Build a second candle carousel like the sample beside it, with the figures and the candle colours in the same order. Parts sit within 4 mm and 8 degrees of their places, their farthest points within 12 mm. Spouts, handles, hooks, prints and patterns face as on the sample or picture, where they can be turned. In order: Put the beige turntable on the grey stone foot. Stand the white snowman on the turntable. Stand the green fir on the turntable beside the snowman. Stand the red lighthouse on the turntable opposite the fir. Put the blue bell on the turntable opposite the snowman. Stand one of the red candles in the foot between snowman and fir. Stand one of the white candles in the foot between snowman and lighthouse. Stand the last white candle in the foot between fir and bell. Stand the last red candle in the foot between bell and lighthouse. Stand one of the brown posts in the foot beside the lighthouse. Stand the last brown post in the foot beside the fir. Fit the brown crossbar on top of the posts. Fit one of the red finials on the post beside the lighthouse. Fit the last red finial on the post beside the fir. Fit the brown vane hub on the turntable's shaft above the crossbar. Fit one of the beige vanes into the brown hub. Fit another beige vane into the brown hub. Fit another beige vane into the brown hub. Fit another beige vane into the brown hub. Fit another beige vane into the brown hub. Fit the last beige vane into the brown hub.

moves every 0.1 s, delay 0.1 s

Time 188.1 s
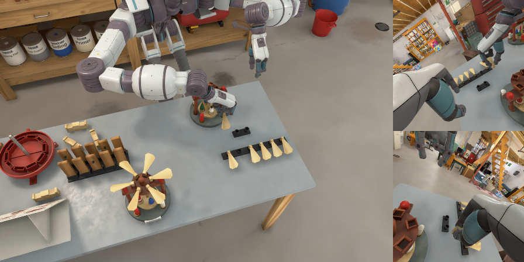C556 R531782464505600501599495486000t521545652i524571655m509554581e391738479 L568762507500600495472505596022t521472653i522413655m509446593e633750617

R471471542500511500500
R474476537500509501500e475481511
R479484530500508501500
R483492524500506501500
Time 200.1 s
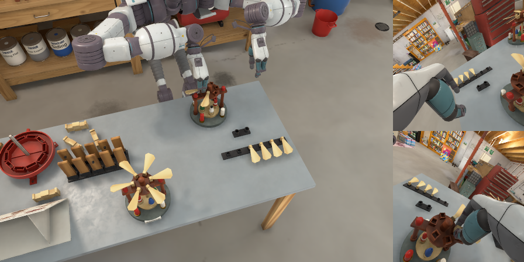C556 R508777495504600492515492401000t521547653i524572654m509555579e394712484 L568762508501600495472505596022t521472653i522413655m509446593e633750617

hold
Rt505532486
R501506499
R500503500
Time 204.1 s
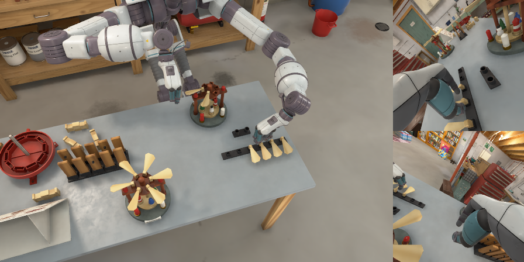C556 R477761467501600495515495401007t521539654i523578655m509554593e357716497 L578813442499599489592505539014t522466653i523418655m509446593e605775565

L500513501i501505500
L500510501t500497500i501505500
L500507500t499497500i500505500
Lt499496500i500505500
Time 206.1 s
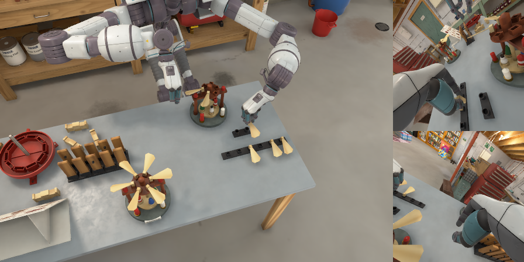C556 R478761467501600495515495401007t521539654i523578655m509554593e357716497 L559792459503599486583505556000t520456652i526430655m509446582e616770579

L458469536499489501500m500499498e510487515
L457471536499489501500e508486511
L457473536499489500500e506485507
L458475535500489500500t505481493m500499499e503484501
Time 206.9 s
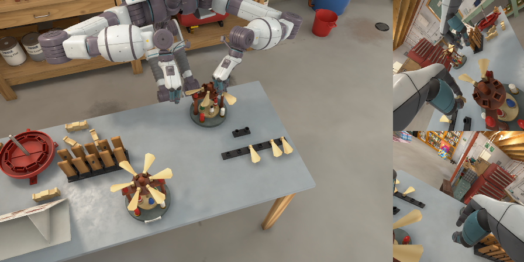C556 R477761467501600495515495401007t521539654i523578655m509554593e357717497 L528771486509598485562507578000t521455652i526430655m509444579e622758585

L484501513500496500500
L490502508
L496502504
L499501501
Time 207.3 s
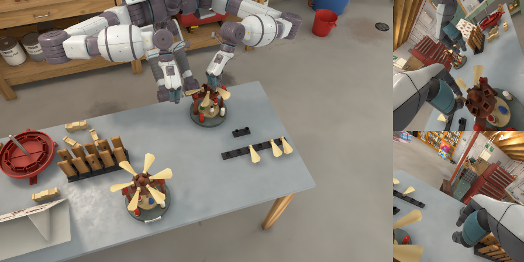C556 R477761467501600495515495401007t521539654i523578655m509554593e357717497 L522771491510598484558507581000t521455652i526430655m509444579e621757584

Lt506482494i502521491
hold
hold
L500502500500496500500t505472489i503530486
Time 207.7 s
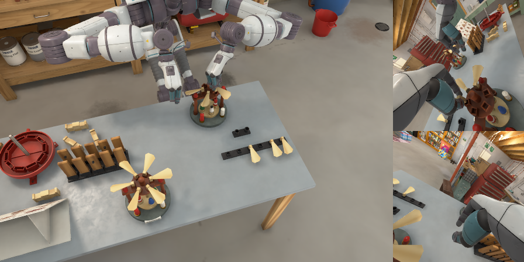C556 R478761467501600495515495401007t521539654i523578655m509554593e357717497 L522771491510598485558507581000t523456653i527430655m509444579e621757584

L500503499500493500500t505469487i504533484
L500504499500492500500t505468486
L500503499499493500500t506468486
L500504500
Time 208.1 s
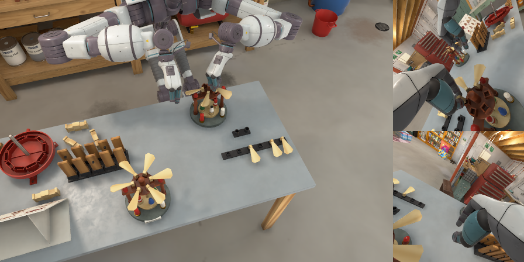C556 R477761467501600495515495401007t521539654i523578655m509554593e357717497 L522772491511598486551507586000t522455652i525430655m509444579e620757583

L500504500
L500505500e501499502
L500506500
L500508500
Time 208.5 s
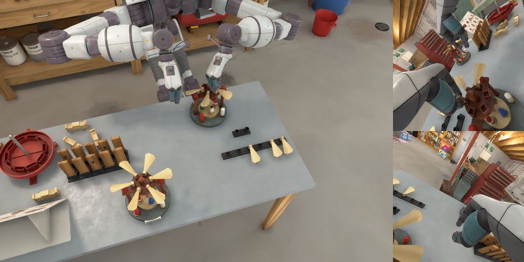C556 R478761467501600495515495401007t521539654i523578655m509554593e357716497 L522774491511598485549507587000t522455652i525430655m509444579e620758583

L500510500
L500511500
L501513500
L501513499
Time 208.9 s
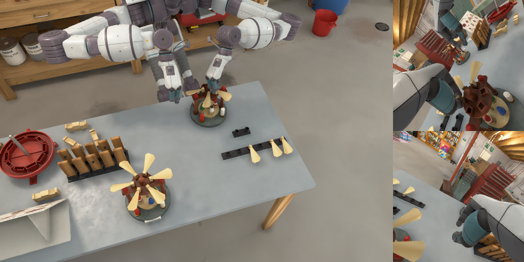C556 R477761467501600495515495401007t521539654i523578655m509554593e357716497 L522777491511598485549508587000t521455652i525430655m509444579e621759584

L501512499
hold
Lt505469487i506534483
L500506499
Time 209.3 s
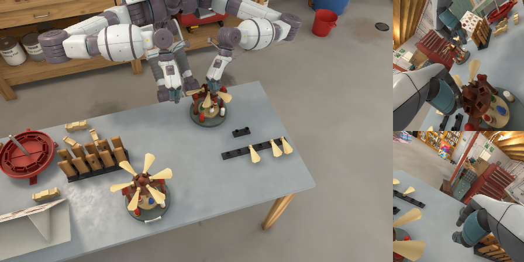C556 R477761468501600495515495401007t521539654i523578655m509554593e357716497 L522778491511598484549508587000t521454652i525430655m509444579e621760584

L500503500
L500502500
hold
hold
hold
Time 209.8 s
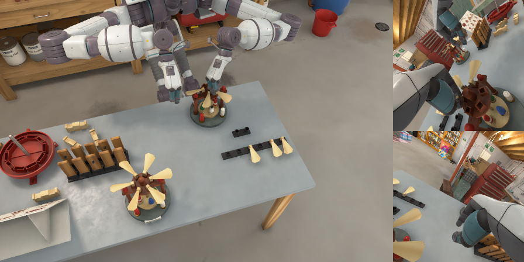C556 R477761467501600495515495401007t521539654i523578655m509554593e357716497 L522778491511598485549508587000t520455652i524430655m509444579e621760584

hold
Lt502484494i503518493
Lt500501500i500501500
Li500499500
hold
Lt501500500i500499500
hold
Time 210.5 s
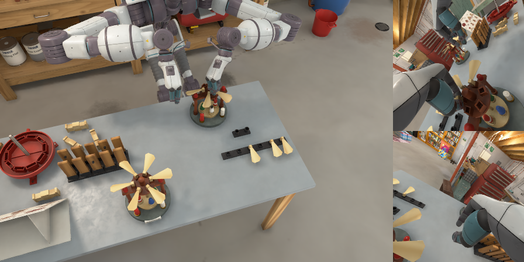C556 R477761467501600495515495401007t521539654i523578655m509554593e357716497 L522778491511598485549507587001t519457652i524428655m509444579e621760584

Lt501504500i500495500m500500501
Lt501506500i499493499m500499504
Lt501506501m500500506
Lt501502501i499498500m500504507
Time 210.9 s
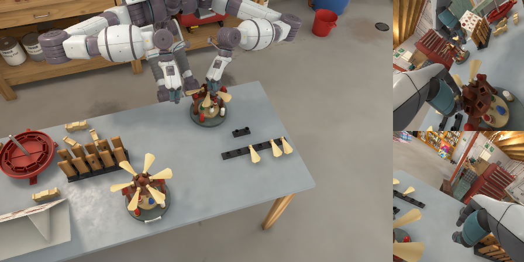C556 R477761467501600495515495401007t521539654i523578655m509554593e357716497 L522779491511598485549507587006t520460652i524424655m509444580e621760584

Lm500502508
Lm500499505
Lm500498505
Lm500500503
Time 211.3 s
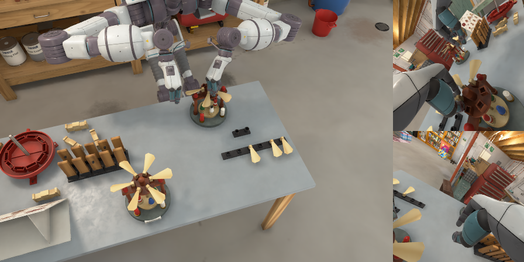C556 R477761467501600495515495401007t521539654i523578655m509554593e357716497 L522779491511598485549507587008t521462653i523422655m509446589e621760584

L500494500m500500502
L501482499m500500501
L504475495500501500500
L510477488501504500500
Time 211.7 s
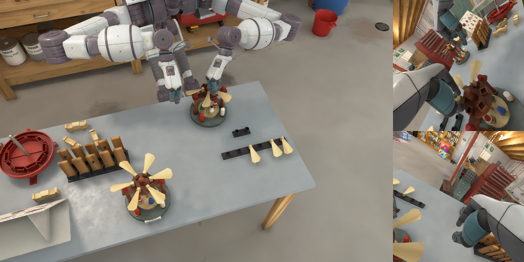C556 R478761467501600495515495401007t521539654i523578655m509554593e357716497 L523776491511598485549507587008t521462653i523422655m509445592e620759584

L518485478501508501500e501493500
L528491467501512501500
L533499462501513501500
L532508462501513501500
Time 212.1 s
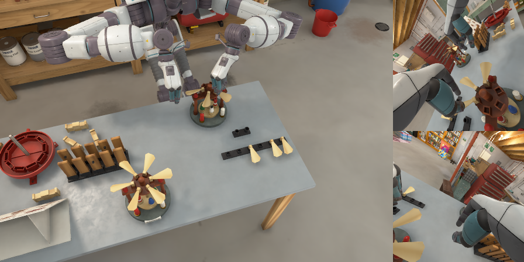C556 R477761467501600495515495401007t521539654i523578655m509554593e357717497 L529769483510598485558506581008t521462653i523422655m509445592e620756583

L530522464501513501500
L529534464501513500500e493518492
L531542464501512500500e492519491
L531545463501512500500e489519487
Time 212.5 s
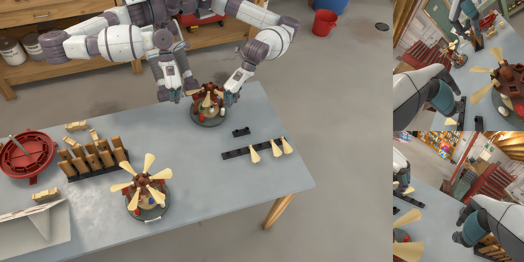C556 R477761467501600495515495401007t521539654i523578655m509554593e357717497 L541776468505599487572505569008t521462653i523422655m509445592e618762580

L531547464501513500500e486521483
L530546464501513500500e483519480
L528544466501512500500e482516479
L525538469500511499500
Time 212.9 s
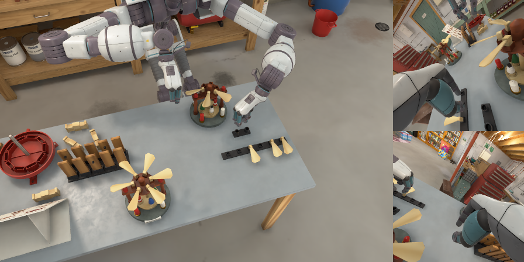C556 R478761467501600495515495401007t521539654i523578655m509554593e357716497 L553795453502599488583505555008t521462653i523422655m509445592e613770573

L521533474500509499500
L517526479500507499500
L513519485500505499500
L508512490500504499500
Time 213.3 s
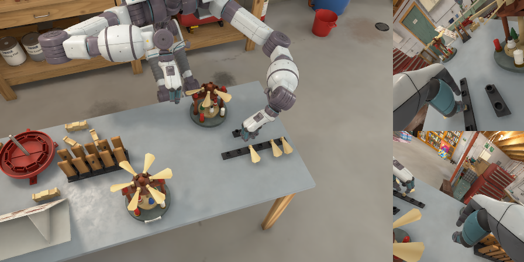C556 R478761467501600495515495401007t521539654i523578655m509554593e357716497 L562808442500599489590504543008t521462653i523422655m509445592e605774565

L504506494
hold
hold
hold
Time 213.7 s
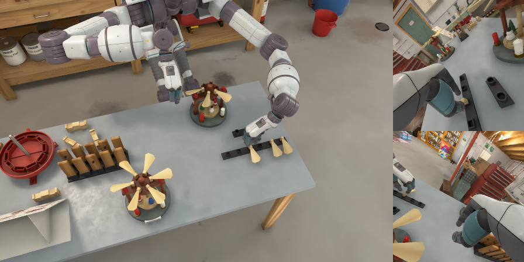C556 R477761467501600495515495401007t521539654i523578655m509554593e357716497 L565812439500599489592504540008t521462653i523422655m509445592e602775561

hold
hold
L500504500t500503500i500497500
L499508499
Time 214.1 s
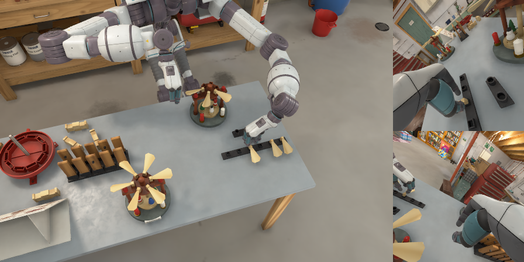C556 R477761467501600495515495401007t521539654i523578655m509554593e357716497 L565812439501599489591504540008t521462653i523422655m509445592e602775561

L499512499
L499513499
L500512500
L500510500
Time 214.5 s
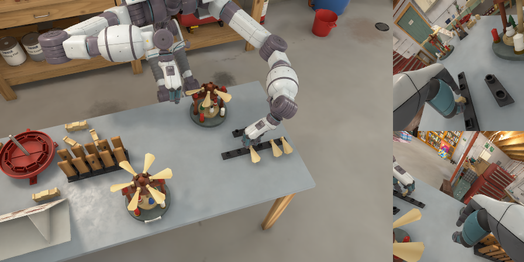C556 R477761467501600495515495401007t521539654i523578655m509554593e357716497 L564816439501599489591504540013t521465653i523419655m509445592e602777562

L500506500
hold
hold
hold
L500501500t500495500i500505500
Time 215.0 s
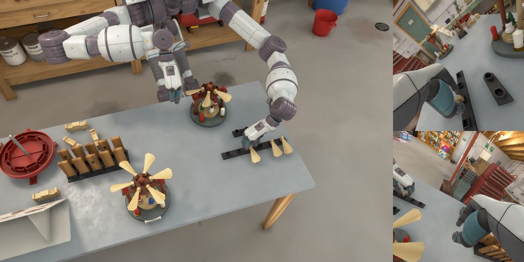C556 R477761467501600495515495401007t521539654i523578655m509554593e357716497 L564819439501599489592504540013t521465653i523419655m509445592e601779562

Lt500494500i500506500
Lt500494500i500506500
Lt500495500i501506500
Lt500495500i501506500
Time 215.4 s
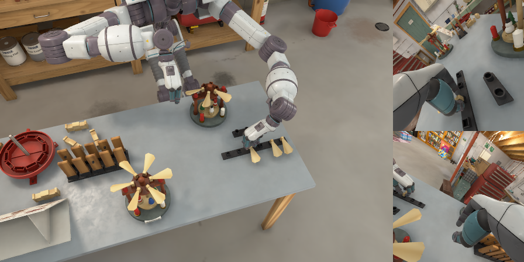C556 R478761467501600495515495401007t521539654i523578655m509554593e357716497 L564819439501599489591504540004t521459653i524425655m509445592e601779562

Lt500495500i501506500
Lt500499499i500503499
Lt501492497i501510496m500500499
Lt502484494i503517493m500501496
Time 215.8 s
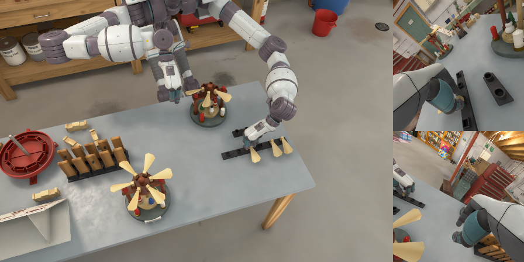C556 R477761467501600495515495401007t521539654i523578655m509554593e357716497 L564819439501599489591504540000t521457654i524428656m509445592e601779562

L500499500t503479493i504521492
L500489500m500500496e502492500
L499478502500499500500t502480493m500500496e505488501
L494467509500493500500m500500496e514485511
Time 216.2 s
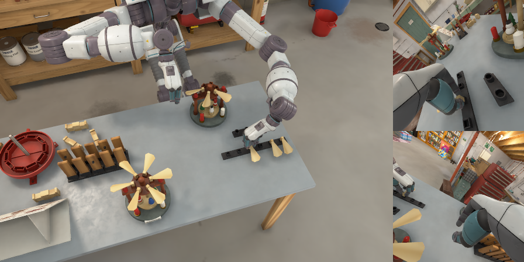C556 R478761467501600495515495401007t521539654i523578655m509554593e357716497 L564816439501599489591504540000t521456653i525429655m509446588e601778562

L488464518500487500500m500500496e521489522
L483456527499480499500e528486532
L478453534499476500500m500500496e529483535
L475451538499473500500
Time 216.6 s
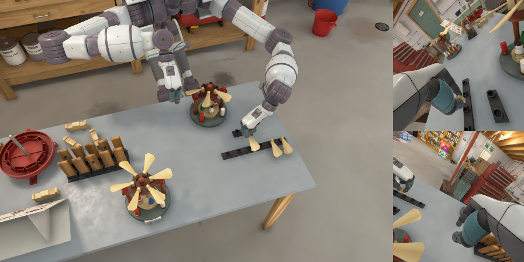C556 R478761467501600495515495401007t521539654i523578655m509554593e357717497 L559801447504599489581503559000t521455652i526429655m509446583e609772569

L474451538499472500500t504481494m500500496
L474452537499472500500
L474453536499473500500m500499498
L475454535500474500500
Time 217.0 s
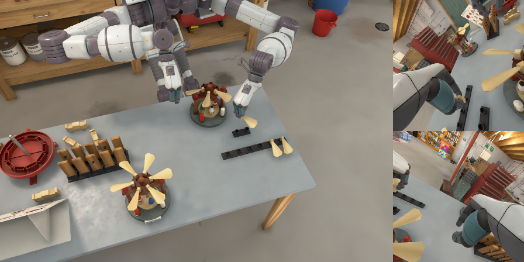C556 R477761467501600495515495401007t521539654i523578655m509554593e357716497 L549781462510599489553504585000t521455653i526429655m509446579e618763580

L476456534500474500500e501469497
L477466533500474500500e497471492
L476477533501474499500e495475489
L474490536501472499500e491480484
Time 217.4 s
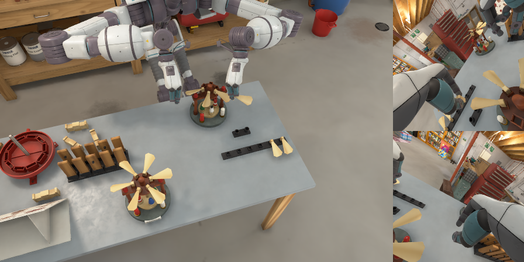C556 R477761467501600495515495401007t521539654i523578655m509554593e357717497 L540766476514599492519506598000t521455653i526429655m509445579e620751581

L472498539501470499500e487483478
L473506538501471499500e483480475
L476509533502474499500e483471477
L480512526502479499500e485467482
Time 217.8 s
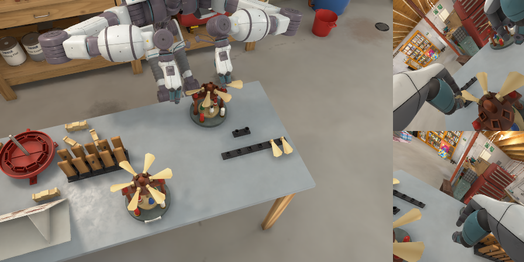C556 R477761467501600495515495401007t521539654i523578655m509554593e357717497 L530765492517599497479507598000t521455653i526429655m509445579e615744574

L485516521502483499500e487471486
L490515514502489499500e490479490
L494511508502493500500e494487494
L497505503t505481493m500499500e497493497
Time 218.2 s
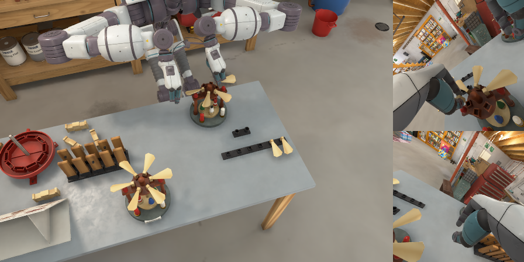C556 R477761467501600495515495401007t521539654i523578655m509554593e357716497 L525770500518598501459506591000t521455653i526429655m509445579e611733569

hold
hold
hold
hold
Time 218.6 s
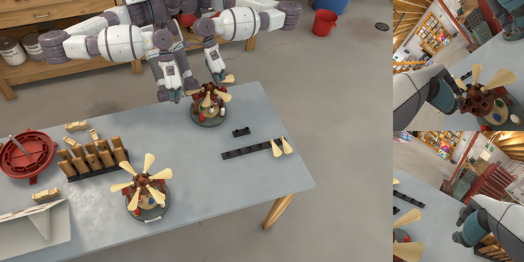C556 R478761467501600495515495401007t521539654i523578655m509554593e357716497 L524771500518598502457505590000t522455653i526429655m509444579e610731568

Re500500500 L500503500500496499500t504477491i503525489e496490498
L500506500499492499500t505470487i505532484e492480496
L499506500499493499500t506469487i505533484e493480497
L499505500t506468486i504534483e496485500
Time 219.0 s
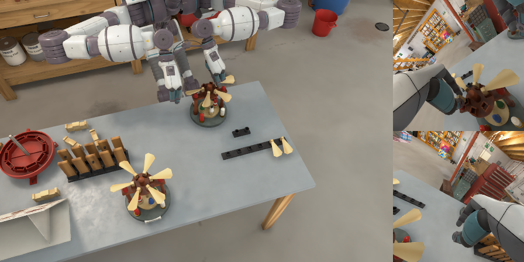C556 R478761467501600495515495401007t521539654i523578655m509554593e357716497 L525773500518598503451507587000t522455652i526429655m509444579e609728567

L500505500e498488502
L501506500i507533484e499489503
L500508501e498491502
L500508500e498491502
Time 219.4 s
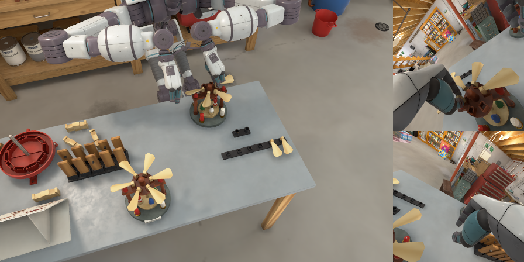C556 R478761467501600495515495401007t521539654i523578655m509554593e357716497 L525775500519598503451507587000t522455653i524430655m509444579e608722568

L499510500e500493502
L500511500e500494502
L501512500e499499500
L501512500e500504499
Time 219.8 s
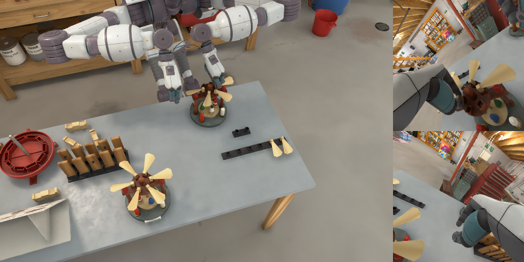C556 R477761467501600495515495401007t521539654i523578655m509554593e357716497 L525778500519598503451507587000t521454652i524429655m509444579e607719568

L501510500e500505499
L501509500t505468486
L500505499
L500502499
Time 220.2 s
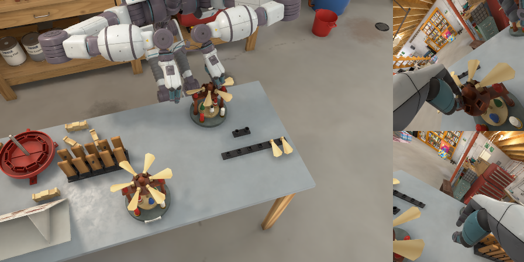C556 R477761468501600495515495401007t521539654i523578655m509554593e357717497 L525778501519598502451507587000t520454652i524429655m509444579e608719569

L500502499
L500502500
hold
hold
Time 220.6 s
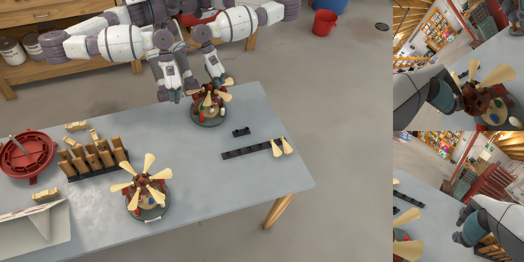C556 R477761467501600495515495401007t521539654i523578655m509554593e357717497 L525778500518598503451507587000t520454652i524429655m509444579e607718569

hold
L500501499501502498500t504476491i505526489
L500501498500505496500t501492497i501509497
L499501499500504496500t500501500i500499500
L500501500
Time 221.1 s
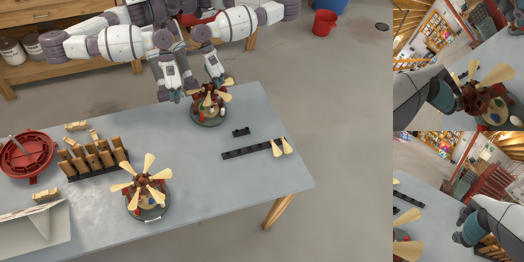C556 R477761467501600495515495401007t521539654i523578655m509554593e357717497 L525778500521598502453508588000t520455652i524429655m509444579e607718568

L500501500
L501499499t500501500i500500499
L501489500t501502500i500498500
L503478500t501505500i499495500m500502503e500485507
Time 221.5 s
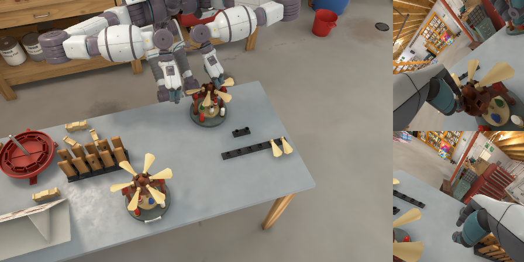C556 R477761467501600495515495401007t521539654i523578655m509554593e357717497 L525778500523597502455509589001t520457653i524427655m509444579e607718568

L509475499500496500500t501506500i499494500m500501504e499474511
L518480496500491500500t501504501i500497500m500501510e499472513
L533493492501484500500t501501501i500499500m500499506e503485512
L547504487501478500500m500500504e505498509
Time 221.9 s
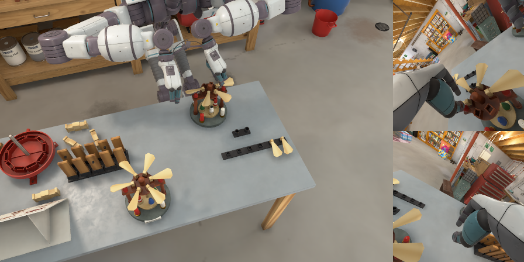C556 R477761467501600495515495401007t521539654i523578655m509554593e357716497 L528770499523597503450509586009t521462653i523422655m509445583e607709572

L555515482501474500500t500499500m499500503e503496507
L557520478501472500500m499500503e499495502
L555524473501470499500e495499493
L553527470501470499500m500500503e490500486
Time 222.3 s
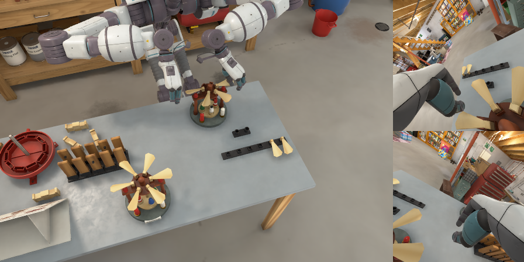C556 R478761467501600495515495401007t521539654i523578655m509554593e357716497 L549774493519597512424507564008t521462653i524422655m508445589e608708575

L550530465501470499500e484499479
L547531462501471500500e479498474
L543533459501471500500m500500501e477511466
L540533457500471499500m500500501e476522462
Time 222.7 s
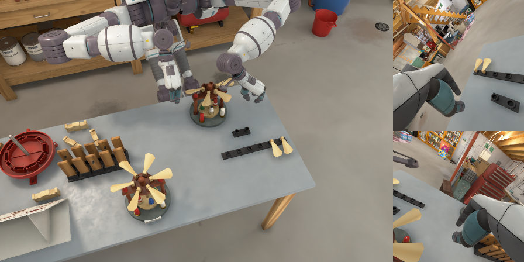C556 R477761467501600495515495401007t521539654i523578655m509554593e357717497 L569785480512597521404506528008t521462653i524422655m508445592e602708567

L536537455500472499500e469524457
L532537454500474499500e463524456
L526534456500477499500e462530458
L520531461500481499500
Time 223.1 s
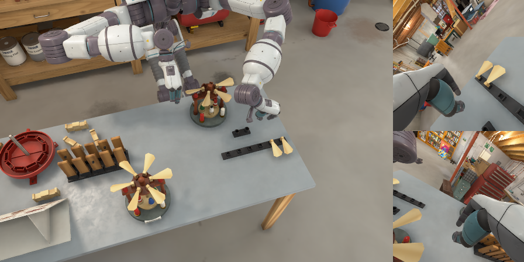C556 R478761467501600495515495401007t521539654i523578655m509554593e357716497 L584798463503597525401506488008t521462653i524422655m508446593e591717551

L516526468499485499500
L512522475499488499500
L507515483499492499500
L503510489499495499500
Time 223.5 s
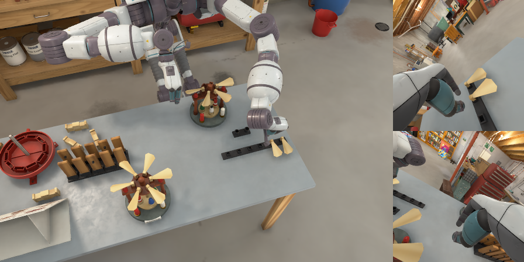C556 R478761467501600495515495401007t521539654i523578655m509554593e357716497 L591809449496597525406506465008t521462653i524422655m508446593e577731538

L501505494
hold
hold
hold
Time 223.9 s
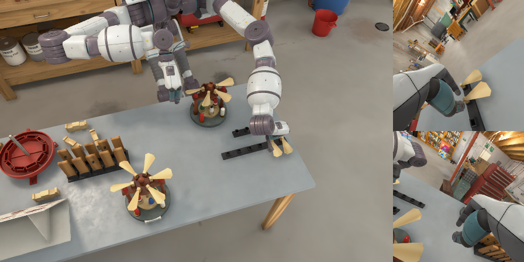C556 R477761467501600495515495401007t521539654i523578655m509554593e357716497 L592811446496597524408506461008t521462653i524422655m508446593e573736535

hold
L500503500t500503500i499497500
L501507500499500499500
L501511500499500498500
